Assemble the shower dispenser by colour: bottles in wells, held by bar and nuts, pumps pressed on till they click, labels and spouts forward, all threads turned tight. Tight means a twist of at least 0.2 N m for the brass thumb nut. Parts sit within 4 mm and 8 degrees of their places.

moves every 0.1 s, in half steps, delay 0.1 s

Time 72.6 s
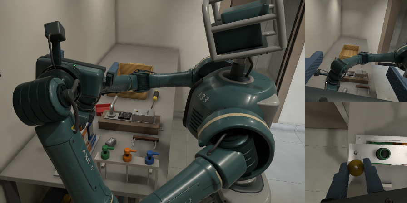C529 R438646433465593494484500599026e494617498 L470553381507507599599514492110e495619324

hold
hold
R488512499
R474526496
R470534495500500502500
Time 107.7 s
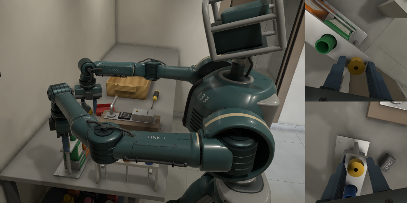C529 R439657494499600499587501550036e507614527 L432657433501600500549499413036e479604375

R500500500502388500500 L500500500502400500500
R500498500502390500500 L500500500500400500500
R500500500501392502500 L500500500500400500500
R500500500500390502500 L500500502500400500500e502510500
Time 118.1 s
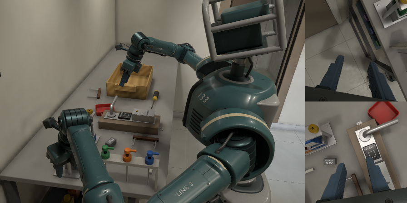C529 R476628515466594510527500596035e546602556 L447643388475594523568500573042e498609316

R516492512501506502500 L505500479501492502500
hold
hold
L500500500
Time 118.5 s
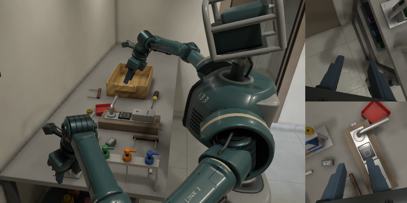C529 R479626517464593512531500595035e552601557 L448643384472593523565500576042e504608310

hold
B499498501
B496494503
B493489506
B491485508
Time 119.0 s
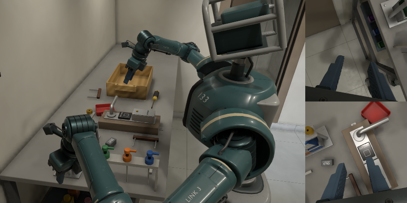C529 R479626517464593511530500595035e552601558 L449643385473593523564500577042e505608311

B489481510
B486477512
B484473514
B482470515
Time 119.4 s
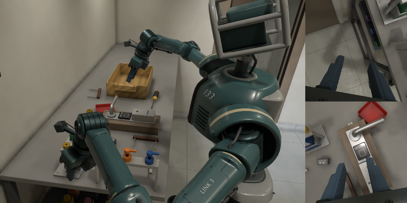C529 R482626523464593510527500596035e554601567 L457643389472593522562500579042e517608319

B481468517
B480466518
R502500500 B479464519
B478462519
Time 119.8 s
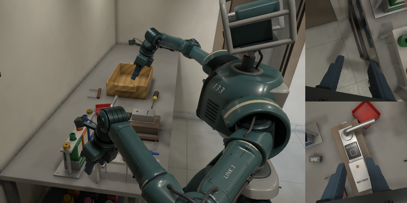C529 R487626530463593509522500597035e556601576 L468643395471593521558500581042e529608327

B477462520
B477462520
B477462520
B478463519
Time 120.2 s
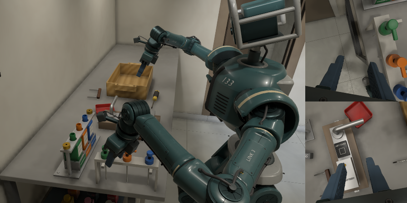C529 R492626540463593506517500599035e559601591 L481643405470593519553500585042e546608340

B479464519
B481467518
B482469517
B483471515
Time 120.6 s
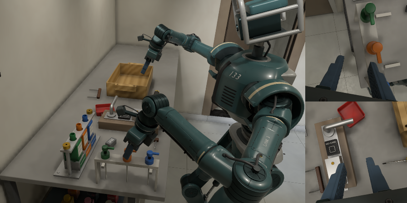C529 R496626551463593504510500599035e560601607 L494643415468593517548500588042e565608356

B485475513
B487478511
B489482509
B491486507
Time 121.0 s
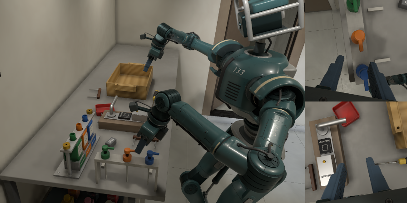C529 R499626558462593502506500600035e560601616 L502643422468593515544500590042e574608364

B494491505
B497495503
hold
hold
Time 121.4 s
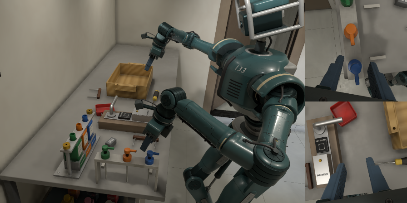C529 R500626560462593502505500600035e560601618 L504643424468593515543500590042e576608367

hold
hold
L506516501500502500500
L509532504
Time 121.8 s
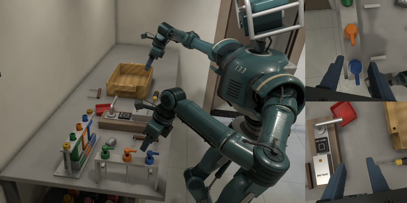C529 R500626560462593502505500600035e560601618 L505644424468593515544500590042e577609367

L510542502500502500500
L506544501
L502538500
L500530500
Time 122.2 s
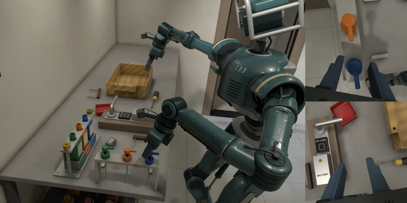C529 R500626560462593502505500600035e560601618 L506652425468593516544500590042e578611366

L500518500
hold
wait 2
L500500500500500500460
L500500500500500500460
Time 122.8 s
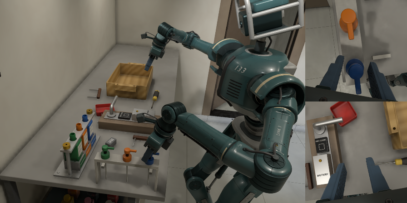C529 R500626560462593502505500600035e560601618 L506655425468593516544500590042e579613366

L500500500500500500460
L500500500500500500467
hold
hold
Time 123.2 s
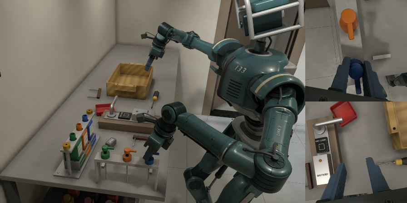C529 R500626560462593502505500600035e560601618 L506655425468593516544500590021e579613366

L500486500
L500464500
L500436502
L500410502
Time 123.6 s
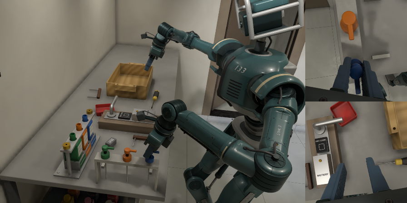C529 R500626560462593502505500600035e560601618 L506652425468593516544500590019e579612366

L500394502
L500392500
L500408500
L500432500
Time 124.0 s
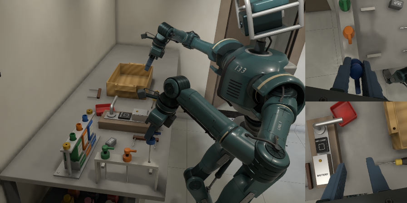C529 R500626560462593502505500600035e560601618 L506631425468593515544501590019e575605367

L500460500
L498484500
hold
hold
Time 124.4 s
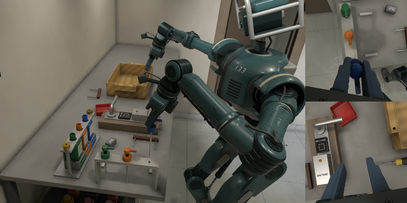C529 R500626560462593502505500600035e560601618 L506621425468593515544501590019e572601369

hold
B502498495
B508493482
B515486464
L497500503500500498500 B522480449
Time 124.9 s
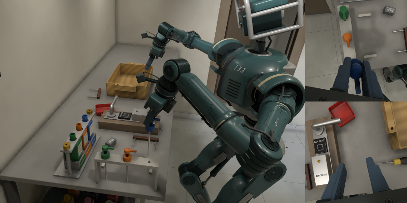C529 R500625563462593503507500600035e561601620 L503621427468593516546500589019e568601370

B525476441
L500500502 B525476441
B521480450
B515486464
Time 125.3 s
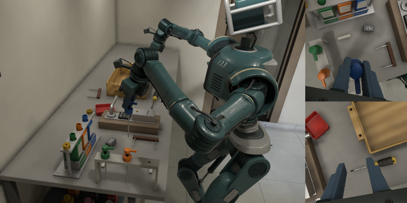C529 R502626590464593509524500597035e572601635 L483621456472594522560500580019e538601388

B507494483
hold
hold
hold
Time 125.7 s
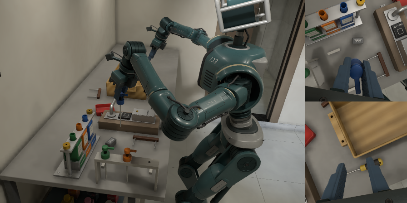C529 R504626600464593511530500595035e577601641 L476621468473593523565500576019e526601397

hold
hold
hold
L480494506500496500500
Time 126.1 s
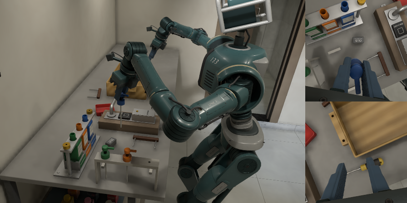C529 R504626600464593511530500595035e577601641 L476621467473593523565500576019e526601396

L454486514500492500500
L429478525500486500500
L409472528500482502500
L403470531500480502500
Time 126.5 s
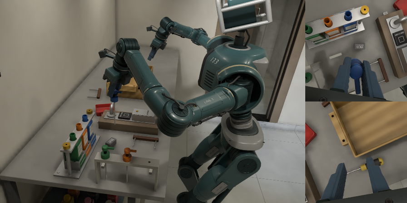C529 R504626600464593511530500595035e577601641 L467618470472594522561499579019e521600403

L400470532500480502500
L400472532500480502500
L407478528500482502500
L438500519500488502500
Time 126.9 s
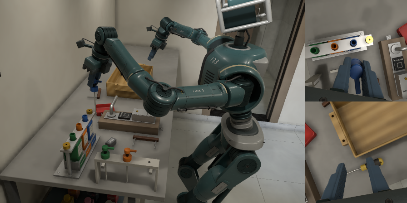C529 R504626600464593511530500595035e577601641 L444612478470594517547499588019e509592425

L469520509499494504500
L489520502
L496508499
hold
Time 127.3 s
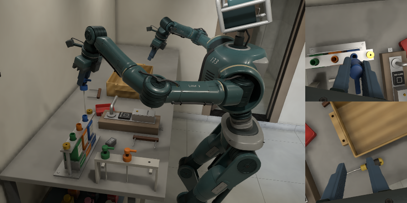C529 R504626600464593511530500595035e577601641 L437614480467593516544500590019e508593427

hold
L496510509502500499500
L490524516
L493536515
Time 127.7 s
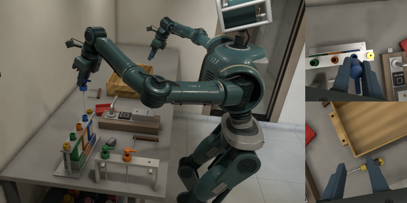C529 R504626600464593511530500595035e577601641 L437615481468593516544500590019e508593428

L497546505
L500562498
L500578498
L500584500
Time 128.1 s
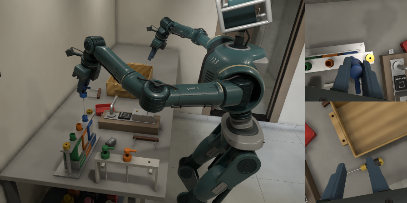C529 R504626600464593511530500595035e577601641 L436627482468593516544499590019e508600427

L500582500
L500566500
L500546500
L500522500
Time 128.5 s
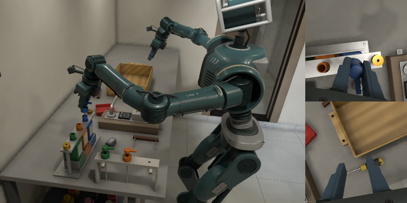C529 R504626600464593511530500595035e577601641 L436642482468593517544499590020e509606425

hold
hold
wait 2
L500508500
L498514501
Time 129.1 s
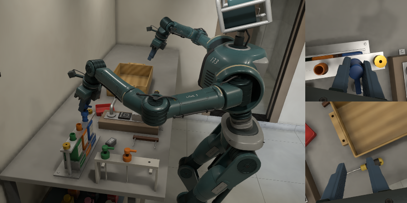C529 R504626600464593511530500595035e577601641 L436645482468593517544499590020e509608425

L498518501498500500500
L500516500
L500510500
L500504500
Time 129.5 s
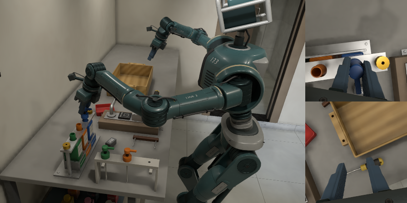C529 R504626600464593511530500595035e577601641 L436648483468593516544500590021e509609425

hold
hold
L500510500
L500520500
L500528500
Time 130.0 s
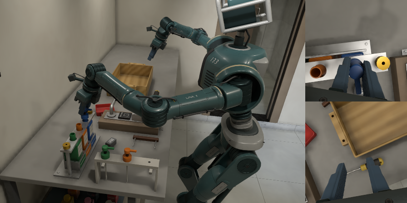C529 R504626600464593511530500595035e577601641 L435650483468593516544500590021e509610425

L500536500
L500546500
L500554500
L500554498
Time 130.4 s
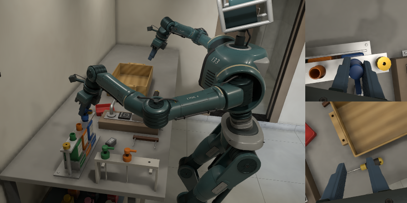C529 R505626600464593511530500595035e577601641 L435650483466592517544500590021e509611425

hold
hold
L502536499
L500520500
L502506500
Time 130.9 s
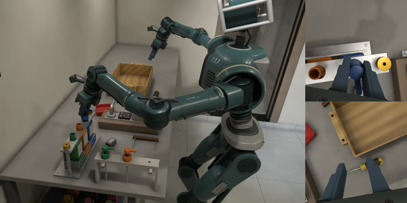C529 R504626600464593511530500595035e577601641 L435650483466592517544500590021e509611425

L502496500
L502494500
L500494500
hold
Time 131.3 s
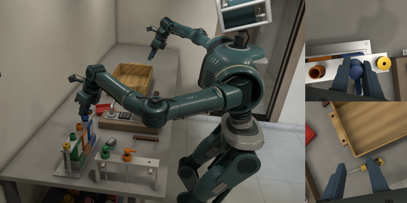C529 R504626600464593511530500595035e577601641 L435650483468593516544500590021e509610425

hold
L500494500500502500522
hold
hold
hold
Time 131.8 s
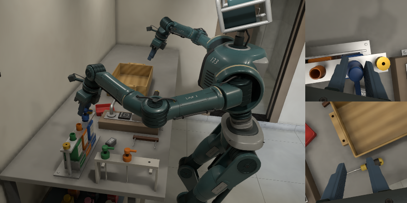C529 R504626600464593511530500595035e577601641 L435649483468593517544499590036e509610425

hold
hold
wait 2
L500478500
L503454497500498500500
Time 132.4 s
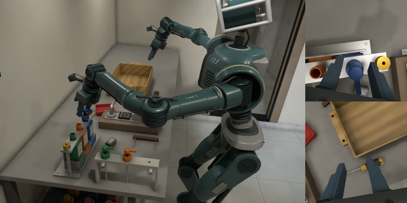C529 R504626600464593511530500595035e577601641 L435649483468593516544500590043e509609425

L510434484500496500500
L519432463500492500500
L533456438500488500500
L546486416500484500500
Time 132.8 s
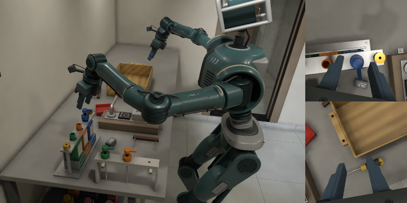C529 R504626600464593511530500595035e577601641 L438636477467593515540500591043e511604419

L551504405500482500500
L551504405500482500500
L553506405500482498500
L553504405500482498500
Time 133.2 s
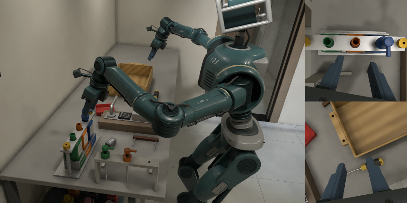C529 R504626600464593511530500595035e577601641 L448635460465593511530500596043e520605405

L552504407500482498500
L550506407500482500500
L548510408498482500500
L543518420499484498500
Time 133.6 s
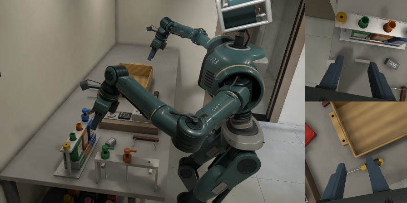C529 R504626600464593511530500595035e577601641 L461637437464593505514500599043e538605387

L528530451
L510534484500498500500
L500524498
hold
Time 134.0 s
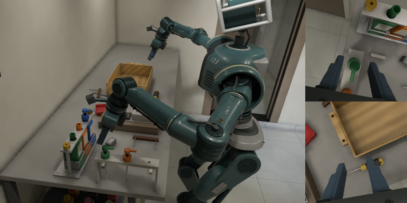C529 R504626600464593511530500595035e577601641 L465642428464593503509500600043e545606383

L500502500
hold
L500504500
L501516502
